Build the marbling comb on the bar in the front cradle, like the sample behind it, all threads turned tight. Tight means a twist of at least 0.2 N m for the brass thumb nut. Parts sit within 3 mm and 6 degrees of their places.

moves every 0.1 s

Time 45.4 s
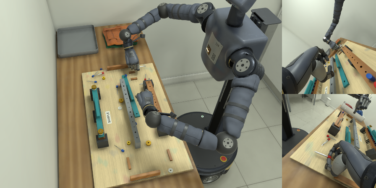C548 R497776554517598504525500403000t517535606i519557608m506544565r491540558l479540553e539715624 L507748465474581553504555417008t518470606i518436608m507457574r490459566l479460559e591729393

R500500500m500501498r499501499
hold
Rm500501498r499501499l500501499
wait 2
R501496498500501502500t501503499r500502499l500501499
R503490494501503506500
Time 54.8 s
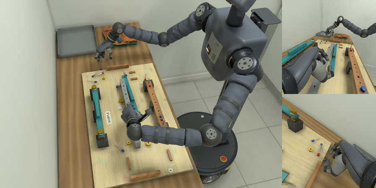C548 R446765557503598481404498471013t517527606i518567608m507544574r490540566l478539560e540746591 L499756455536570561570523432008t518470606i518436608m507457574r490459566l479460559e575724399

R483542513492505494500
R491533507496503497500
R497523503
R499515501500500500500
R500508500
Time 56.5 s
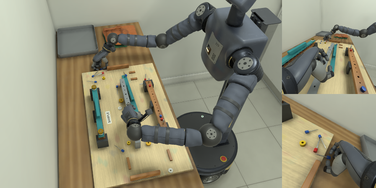C548 R439785559507597475403500474013t517527606i518566608m507544574r490540566l478539560e537746587 L499756455536570561570523432008t518470606i518436608m507457574r490459566l479460559e574724399

hold
R501501500
hold
Rt500504500i500496500
Rt500505500i500495500
Ri500495500
Ri501495500
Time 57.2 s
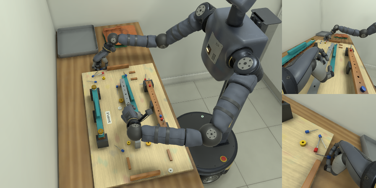C548 R439785559507597475403500474007t518531606i518562608m507544574r490540566l478539560e537746587 L499756455536570561570523432008t518470606i518436608m507457574r490459566l479460559e574724399

Ri501495500
Rt500502500i501495500
Rt500503500i500495500
Rt500501499i500498499r500501499
Rt501504497i501495496m500500498r500501498l501500498
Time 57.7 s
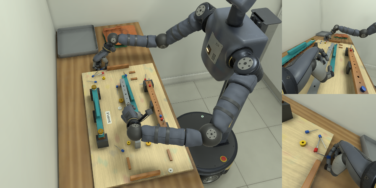C548 R439785559507597475403500474003t518533606i518558608m507544574r490540566l478539560e537746587 L499756455536570561570523432008t518470606i518436608m507457574r490459566l479460559e574724399

Rt501509495i502492494m500500497r500500497
R500500500i502491495m500500497r500500497l501500497
R500495500t500506498i501493498m500500497r500500497
R500490500t500503499i500496499m500500497r500500497l501500497
R499487500m500500497r500500497
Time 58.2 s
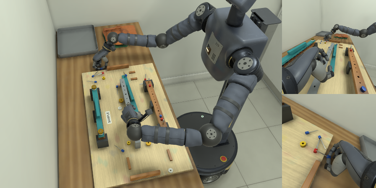C548 R439782559507597475403500475001t518534606i519557608m507544569r490540561l479539556e537745587 L499756455536570561570523432008t518470606i518436608m507457574r490459566l479460559e574724399

R499486500m500500497r500500497l500500498
R500491500m500500497r500500497l500500498
hold
Rm500500497r500501498l500501498
hold
hold
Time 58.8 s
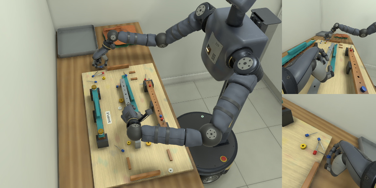C548 R439779559507597475403500474001t518534606i518557608m507544564r490541558l479540552e537745588 L499756455536570561570523432008t518470606i518436608m507457574r490459566l479460559e574724399

R500494500m500501499r499501499l500501499
R502488499501500501500
R508475493504499505500
R517467487508497509500t499503499r500501499l500501499
R527466479513496514500t499504498i501495497
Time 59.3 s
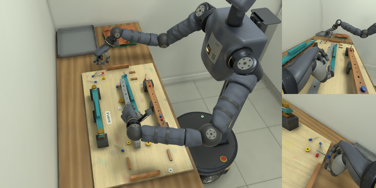C548 R442770556500598481404495473001t518534606i518557608m507545563r490542557l478541551e539747589 L499756455536570561570523432008t518470606i518436608m507457574r490459566l479460559e574724399

R535471474517494518500t499505498i501494497r500502499
R538475471518493520500t500506497i501493496
R537478471518494520500t500507497i501492496
R537482470518494520500t501508496i502491495
R537484470518493520500t501509495i502490494
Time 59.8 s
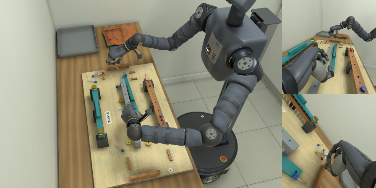C548 R462756542461591514415471455001t518534606i519556607m507545563r490543556l478542551e553755593 L499756455536570561570523432008t518470606i518436608m507457574r490459566l479460559e574724399

R537485471519493520500i502491495
R536486472519494520500t500511495i502489495
R536487473518494519500
R536487473518494519500
R535487473519494520500
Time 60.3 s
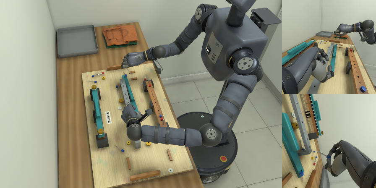C548 R481747527429562534435462434000t517535606i519556608m507545563r490543556l478542551e564761591 L499756455536570561570523432008t518470606i518436608m507457574r490459566l479460559e574724399

R535487473519494521500
R535487474518494520500
R535487474518494520500
R535489475519494520500
R534491475519494520500
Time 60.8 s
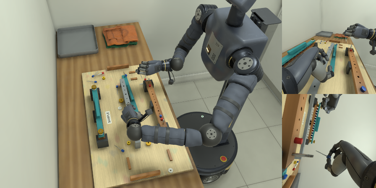C548 R499739514409518538458467416000t517535606i519556608m507545563r490543556l478542551e571764588 L499756455536570561570523432008t518470606i518436608m507457574r490459566l479460559e574724399

R534494476519494520500e503500502
R533497476518494520500
R530506479516494519500
R525515483514495516500
R514520490508497509500
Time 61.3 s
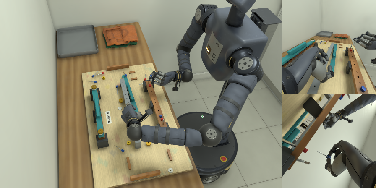C548 R515740502407477528475483405000t517535606i519556608m507545563r490543556l478542551e573764590 L499756455536570561570523432008t518470606i518436608m507457574r490459566l479460559e574724399

R504522497t501508496i502491494
R499517500t501505498i501494496m500501499
R499510500t501504499i501495497
R500504500
hold
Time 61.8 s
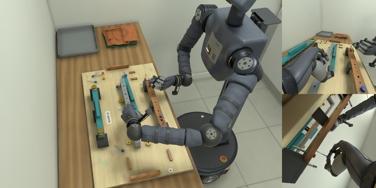C548 R515747502407477528476483405002t518534607i519556608m507546562r490543556l478542551e574764591 L499756455536570561570523432008t518470606i518436608m507457574r490459566l479460559e574724399

hold
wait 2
R500500499499500499500
R500500497498500498500
hold
hold
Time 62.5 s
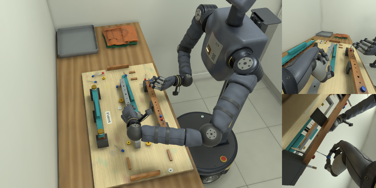C548 R515747501406479528475482405002t518534607i519556608m507546562r490543556l478542551e574764590 L499756455536570561570523432008t518470606i518436608m507457574r490459566l479460559e574724399

hold
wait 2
R501500499499500500500
R501500499498500500500
hold
R500502500
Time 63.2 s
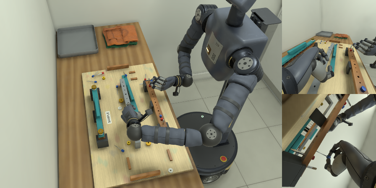C548 R515747501406479529475480405002t518534607i519556608m507546562r490543556l478542551e574765589 L499756455536570561570523432008t518470606i518436608m507457574r490459566l479460559e574724399

R500503500
R500503500
R500503500
R500503501
Rt500506497i501494497
